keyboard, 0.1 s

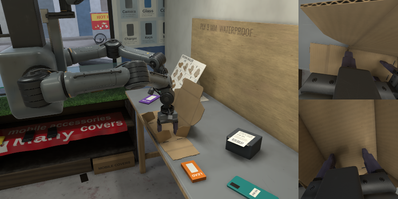R 78 622 1056, 0 100 0, 97 0 25, 75. L 92 547 1234, 19 98 6, 34 -1 -94, 0. Base. Camera 637, -1 37 93, 100 3 0

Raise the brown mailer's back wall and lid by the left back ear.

L> a7 f4 s3 j1
